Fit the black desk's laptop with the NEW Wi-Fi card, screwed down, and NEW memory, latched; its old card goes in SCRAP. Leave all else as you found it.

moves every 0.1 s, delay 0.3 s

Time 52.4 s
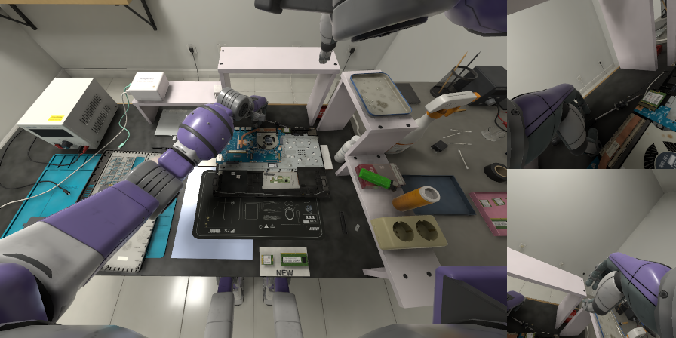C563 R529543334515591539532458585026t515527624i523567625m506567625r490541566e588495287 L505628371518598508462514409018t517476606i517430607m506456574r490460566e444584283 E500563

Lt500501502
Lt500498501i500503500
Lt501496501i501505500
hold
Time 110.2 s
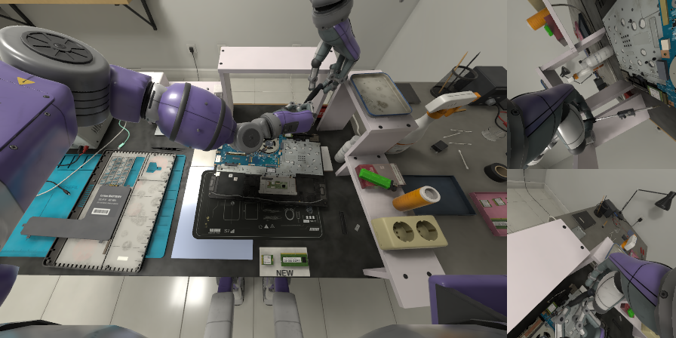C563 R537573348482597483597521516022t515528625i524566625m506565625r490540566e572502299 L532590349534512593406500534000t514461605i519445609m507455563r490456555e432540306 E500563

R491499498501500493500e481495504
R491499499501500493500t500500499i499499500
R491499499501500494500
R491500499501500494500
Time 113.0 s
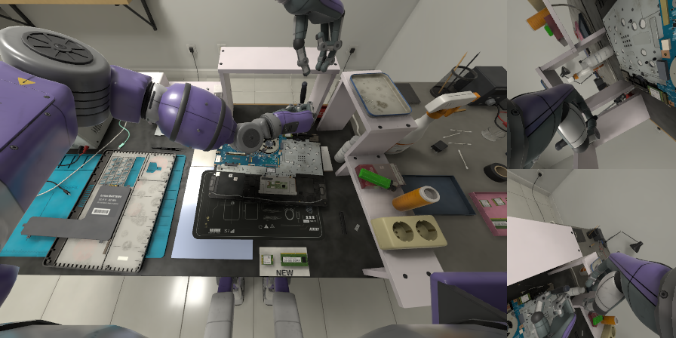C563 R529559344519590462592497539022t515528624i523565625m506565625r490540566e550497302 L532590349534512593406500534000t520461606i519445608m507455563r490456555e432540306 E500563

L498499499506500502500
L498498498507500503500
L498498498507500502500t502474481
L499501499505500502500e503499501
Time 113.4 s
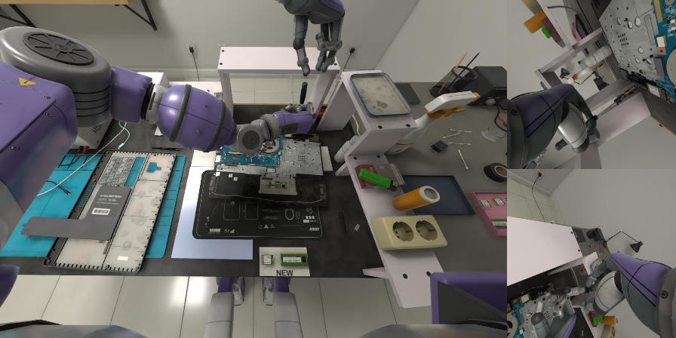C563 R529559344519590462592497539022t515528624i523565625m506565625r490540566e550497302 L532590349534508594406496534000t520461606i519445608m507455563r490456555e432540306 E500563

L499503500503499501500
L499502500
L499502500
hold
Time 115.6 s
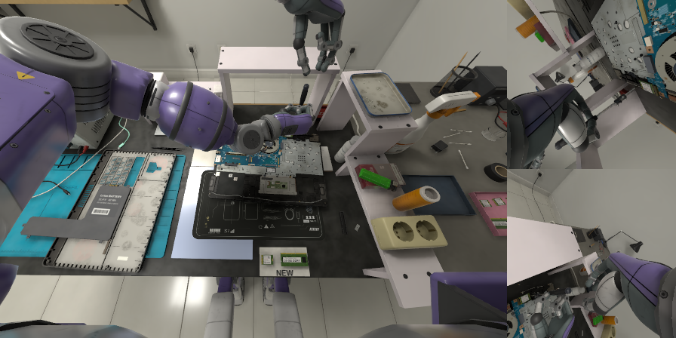C563 R529558344519590462592497539022t515528624i523565625m506565625r490540566e550497302 L531591349533507594406489534000t520461606i519445608m507455563r490456555e433538307 E500563

hold
hold
hold
hold
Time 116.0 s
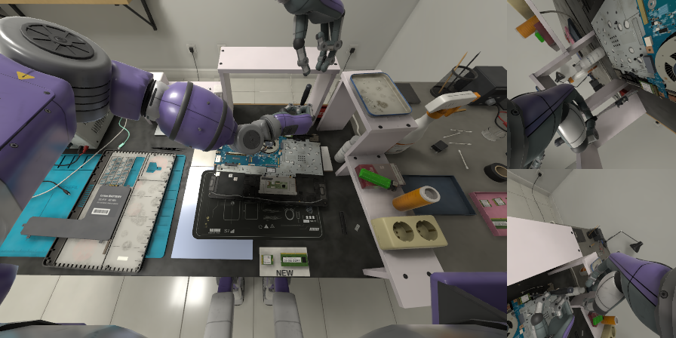C563 R529558344519590462592497539022t515528624i523565625m506565625r490540566e550497302 L531591349533507594406489534000t518461606i519445608m507455563r490456555e433538307 E500563

hold
hold
hold
L500500500500500499500
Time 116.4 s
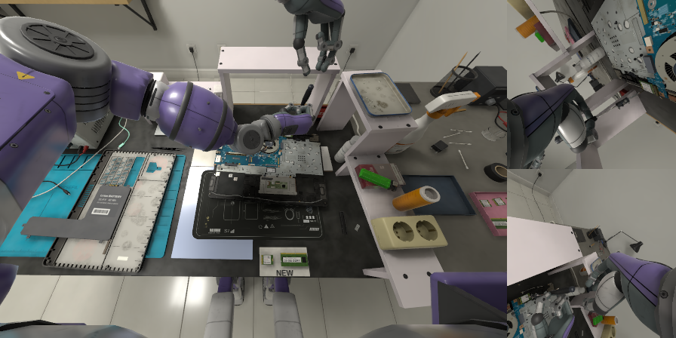C563 R529558344519590462592497539022t515528624i523565625m506565625r490540566e550497302 L531591349533507594406489534000t517461606i519445609m507455563r490456555e433538307 E500563

L500500500499500496500
L500499500499500494500
L500499500498500492500
L500500499499501493500
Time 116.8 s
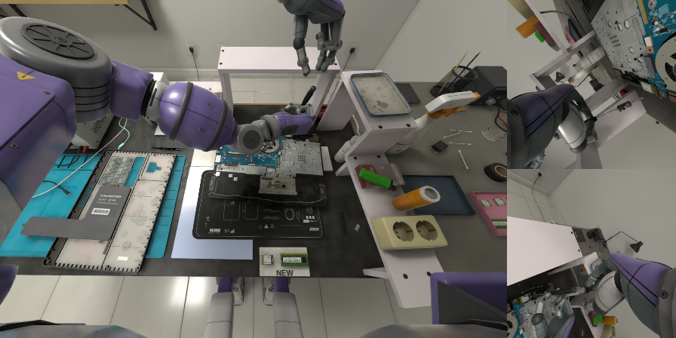C563 R529558344519590462592497539022t515528624i523565625m506565625r490540566e550497302 L531591349533507594406490534000t517461606i519444609m507455563r490456555e433538307 E500563

L500501499499501495500e499505499
Re498497499 L499502500
L500502501
hold
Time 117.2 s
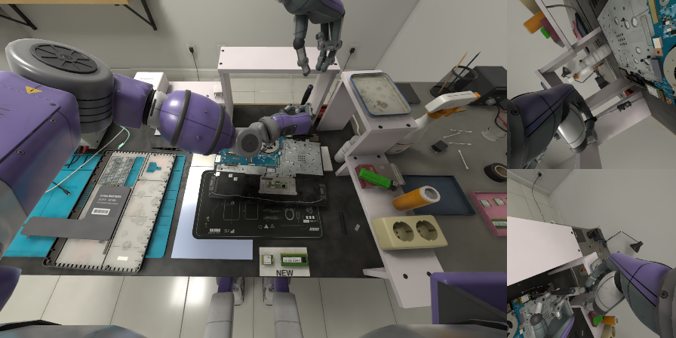C563 R529558344519590462592497539022t515528624i523565625m506565625r490540566e550497302 L532590349534506594406500534000t517461606i519445609m507455563r490456555e431543305 E500563

hold
hold
hold
hold
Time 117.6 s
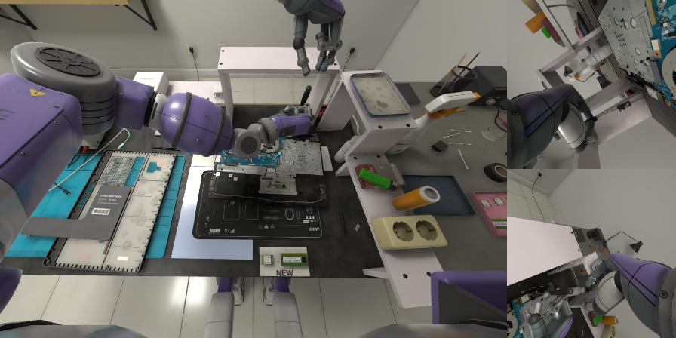C563 R529559344519590462592497539022t515528624i523565625m506565625r490540566e549496302 L531591349534506594406502534000t517461606i519445609m507455563r490456555e431544305 E500563

hold
hold
L500499499499500499500
L500499499497500499500
L501499500496500498500
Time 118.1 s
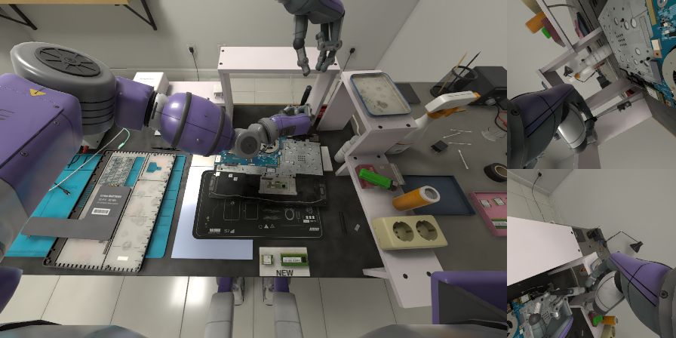C563 R529559344519590462592497539022t515528624i523565625m506565625r490540566e549496302 L531591349534506594406502534000t517461606i519445609m507455563r490456555e431543305 E500563

L501499501496500497500
L500501500497500498500
hold
hold
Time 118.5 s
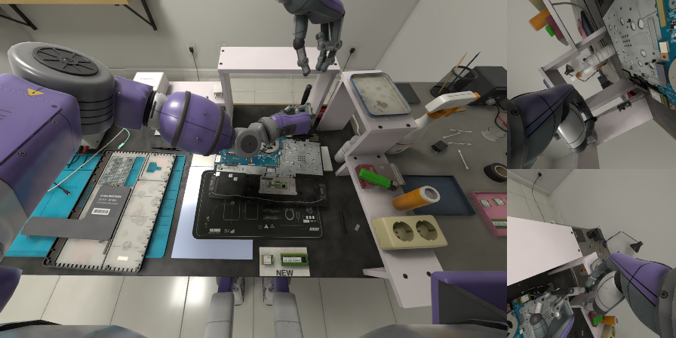C563 R529558344519590462592497539022t515528624i523565625m506565625r490540566e549496302 L532591349535509593406506534000t517461606i519445609m507455563r490456555e431543305 E500563

hold
hold
hold
hold
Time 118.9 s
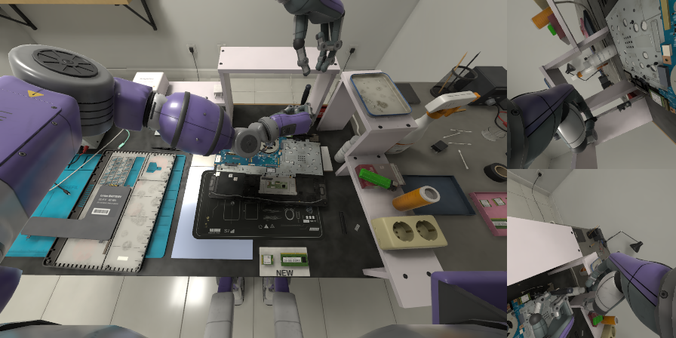C563 R529558344519590462592497539022t515528624i523565625m506565625r490540566e549496302 L532591349535510593406507534000t517461606i519445609m507455563r490456555e431544305 E500563

hold
hold
R501501501502506500500t500502500m500498499 L500501500
R501503501504514500500t501512497i499495499m500493498r500500498
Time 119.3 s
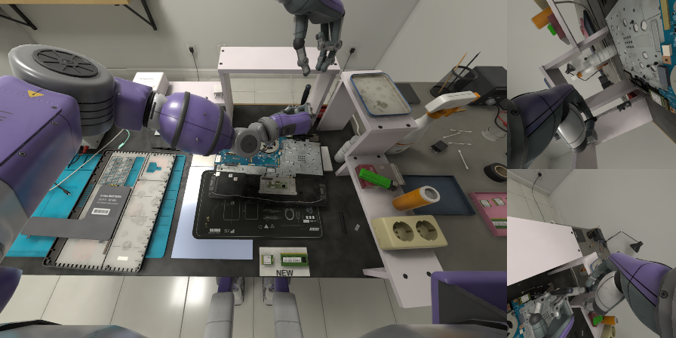C563 R529558344519590462592497539022t515528624i523565625m506565625r490540566e549496302 L532591349535510593406507534000t517461606i519445609m507455563r490456555e431544305 E500563

R502505502506524500500t501504499i500499500m500498499r499500500 L501502500
R503507502508532500500t501513496i499493498m500494498r500500498e495511504
R503508502510536501500t500494502i501502501m500503501r500500501e495508504 L500502500
R502507502510536500500t499493502e497507502
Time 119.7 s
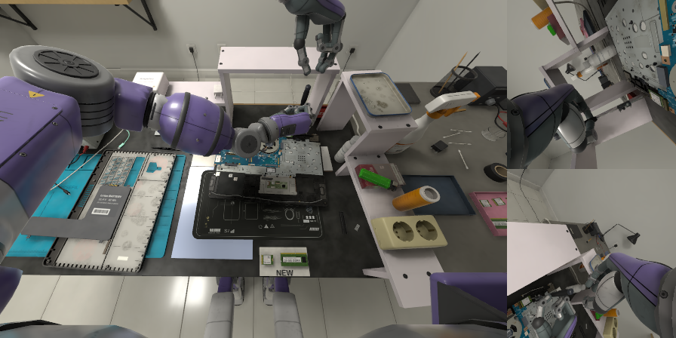C563 R529559345513592463597496525013t515534623i523563625m506561624r490540565e549497303 L532592349535510593406507534000t517461606i519445609m507455563r490456555e431544305 E500563

R502506502510536500500e501507502
R502507502510536500500e506507501
R503510501508529500500
R502512500506522500500 Lt505475482i508530471
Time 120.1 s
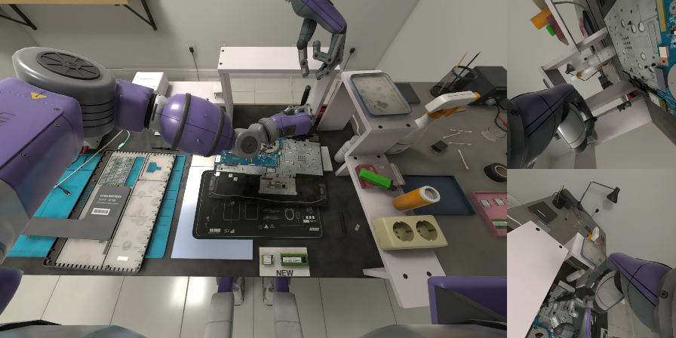C563 R530563346496597475596497472017t515531624i524564625m506563625r490540566e547501304 L532592349535510593406507534000t517461606i519445609m507455563r490456555e431545305 E500563

R500514501503512500500
R500516501
R500518501
R500517501
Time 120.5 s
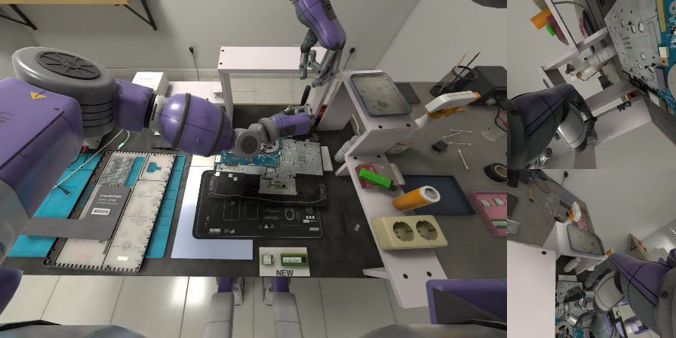C563 R530567347488599489577502437019t515530624i524564625m506564625r490540566e550504305 L532592349535510593406507534000t517461606i519445609m507455563r490456555e431545305 E500563

R499513500
R500508500
R500505500
hold
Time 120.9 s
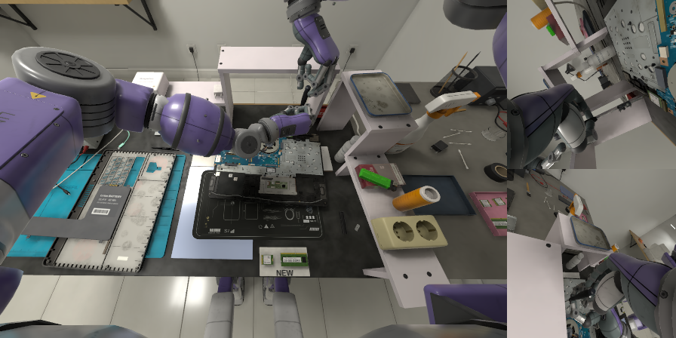C563 R530574347488599489577502436019t515530624i524564625m506564625r490540566e550509306 L532592349535510593406507534000t517461606i519445609m507455563r490456555e431545305 E500563

hold
hold
hold
R500500501t500505500i500495500m500496500
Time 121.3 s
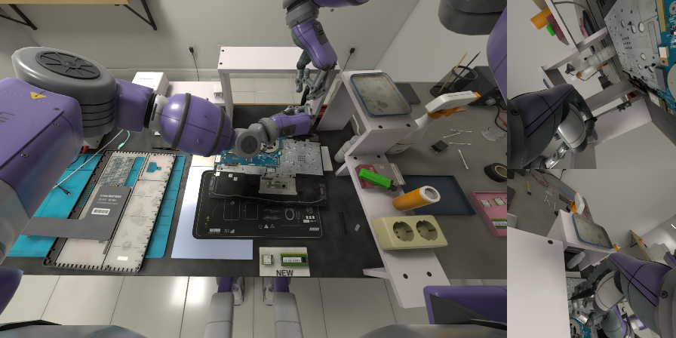C563 R530576347488599489577502436019t515530624i524564625m506564625r490540566e550510306 L532592349535510593406507534000t517461606i519445609m507455563r490456555e431545305 E500563

hold
R500500501i500494500m500496500
Rt500504500i500494500m500495500
Ri500499499m500501500
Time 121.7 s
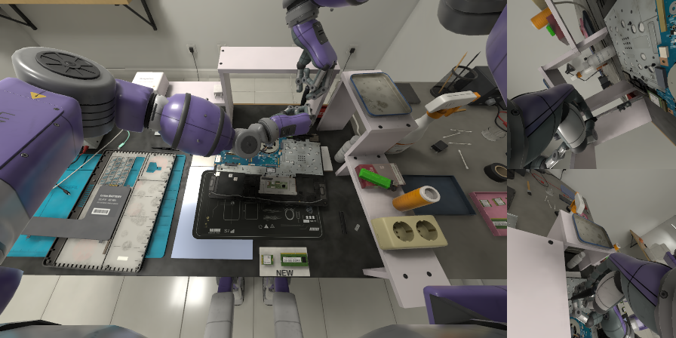C563 R530576347488599489577502436015t515532624i524562626m506562625r490540566e550510306 L532592349535510593406507534000t517461606i519445609m507455563r490456555e431545305 E500563

Rt500501500i499500499
Rt501508497i498493498m500495498r500500499
Rt502517494i498488497m500489496r500500497
Rt502517494i498488496
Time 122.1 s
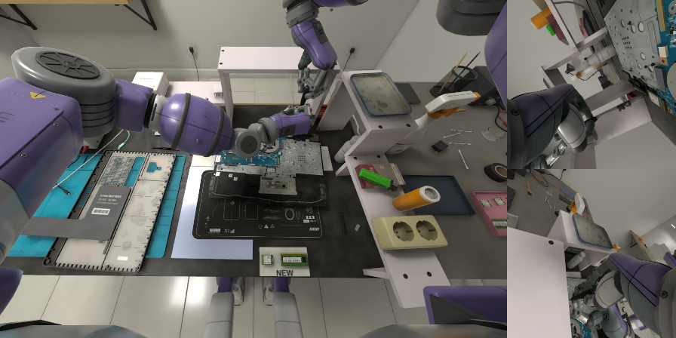C563 R530576348488599489577502436010t515535624i524559626m506560625r490540566e550510306 L532592349535510593406507534000t517461606i519445609m507455563r490456555e431545305 E500563

Ri498489496r500500497
Rr500500497
R500502500t502517494m499490496 L501501500
R500504500i498492497r500500497 L500502500
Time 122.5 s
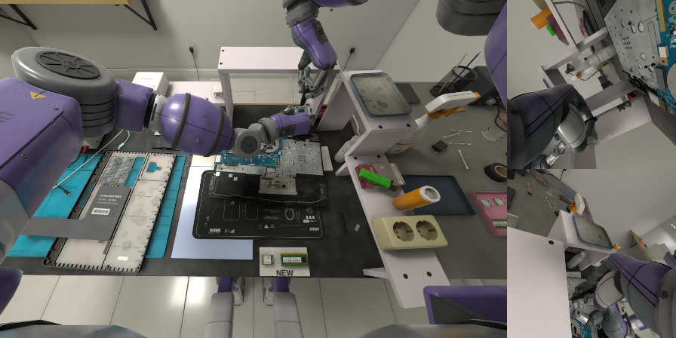C563 R530576348488599489577502436005t515537624i524556625m506559625r490540563e550510306 L532592349535510593406507534000t517461606i519445609m507455563r490456555e431545305 E500563

R500505500t502518493m500489495
R500506500t503520492i498491497m500488495r500501497 L500502501
R500506501500496500500t503522490i497491496m500487493 L501502501499496500500
R499505501500491500500t503523489i497490496m499486493r500501498 L501502501499492500500
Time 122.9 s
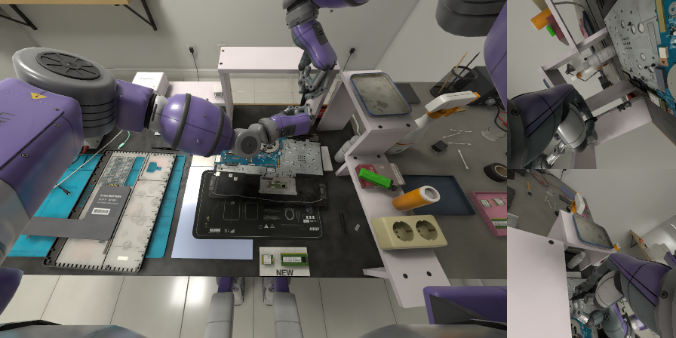C563 R530576348488599489577502436004t515538624i524554625m505559625r490540559e550510307 L532592349535510593406507534000t517461606i519445609m507455563r490456555e431545305 E500563

R499505500500486500500t503523490r500501499e499493498 L501502501500488500500
R499505500500482500500r500501499 L501502501500484500500
R499505500500480500500 L501502501500482500500
R499505500499479500500 L501502501500481500500e517521495
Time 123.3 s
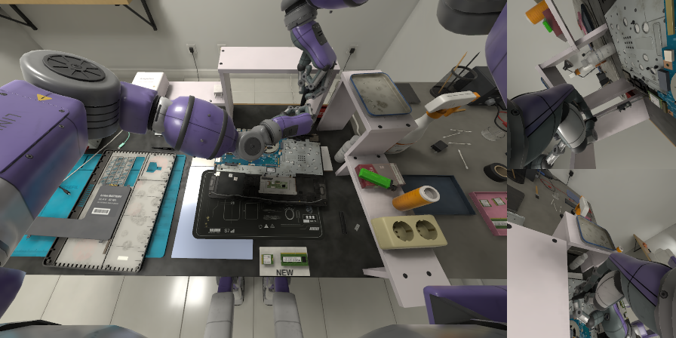C563 R530576348489599488582502443003t515539623i524553625m506559625r490541557e550510307 L532592349528511595404508527000t517461606i519445608m507455563r490456555e432545305 E500563

R499505500499479500500 L501502501500481500500
R499505500500479500500 L501502501500481500500
R499505500500480500500 L501502501500482500500
R499505500500479500500 L501502501500482500500
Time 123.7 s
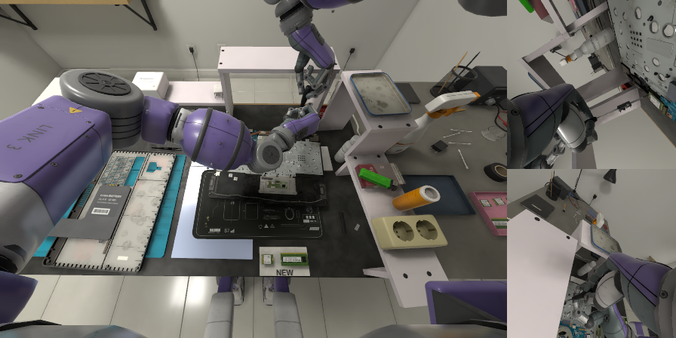C563 R530577348494599485595501470002t515539623i524553625m505559625r490542556e550506306 L531592349502510599400508501000t516461606i519445608m507455563r490456555e438551305 E500563

R499505499499479500500e512501499 L501502501500481500500
R499505499499480500500e511501499 L501502501500482500500
R500505500500483500500 L501502501500485500500
R500505500500488500500t501521491r500501500 L500502501499489500500
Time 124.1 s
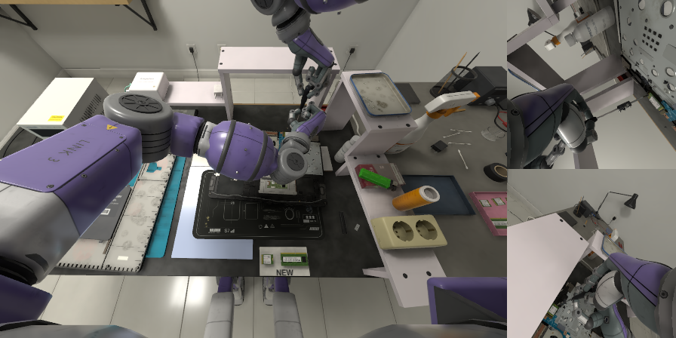C563 R530577348499599485600501500002t516539623i524553625m505559625r490542556e552502304 L531592349476510597404509475000t516461606i519445608m507455563r490456555e448559302 E500563

R500505500499494500500 L500502500499494500500
hold
hold
hold
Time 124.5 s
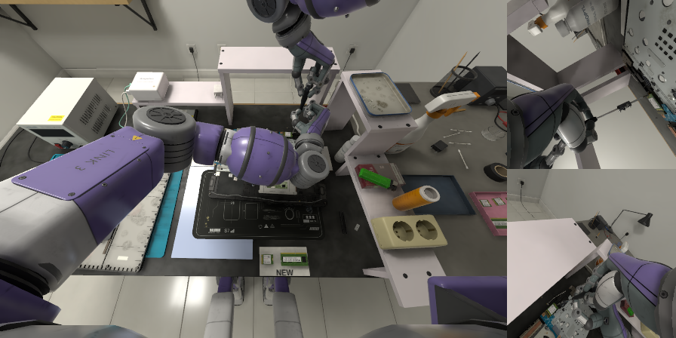C563 R529577347503599485598501520002t516539623i524554625m505559625r490542556e556501304 L530592349459511591410509458000t516461606i519445608m507455563r490456555e457563299 E500563

hold
hold
R500504500t500511496i498495498m500493497
R500502500500501500500t500499500i500499500m500499500
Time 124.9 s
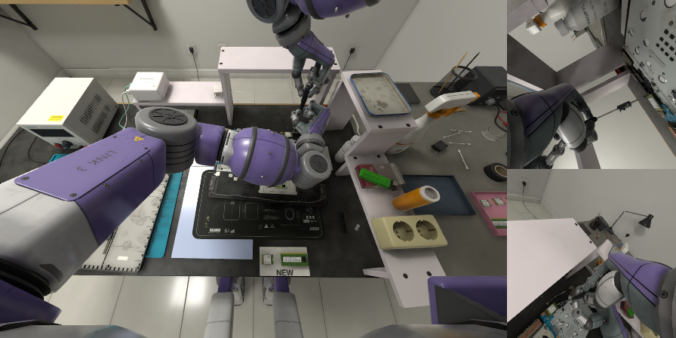C563 R529577347503599484598501522002t515539623i524554625m505559625r490543556e556501304 L530592349458511590410509457000t516461606i519445608m507455563r490456555e458563299 E500563

R501500499500508500500i500501500m500501500
R501499499500517499500t500499500i500501500m500501500
R501499500500528499500t500499500i500502500m500502500 L499502501
R501499501500537500500t500498500i500503500m500502500
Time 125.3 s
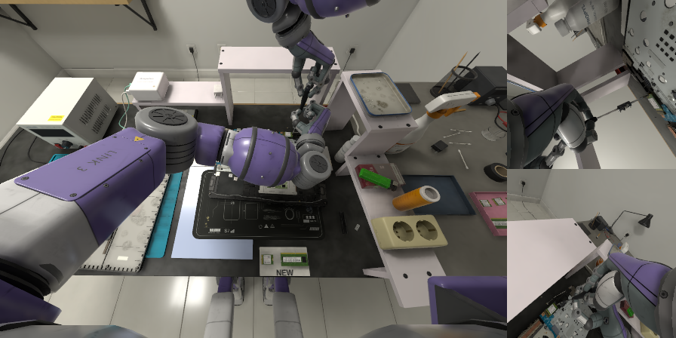C563 R529576347503599484598500520005t515537623i524555625m505560625r490543556e556501303 L530592349458511590410509457000t516461606i519445608m507455563r490456555e458563299 E500563

R501500501500540501500t500494500i500509499m501504499r500499504e489513504
R502500500500539501500t500494501i500511500m501504499r500498506
R502500500500532500500i499510500m502504499r500497507
R501501501500522500500t500497501i499503501m501500501r500499505
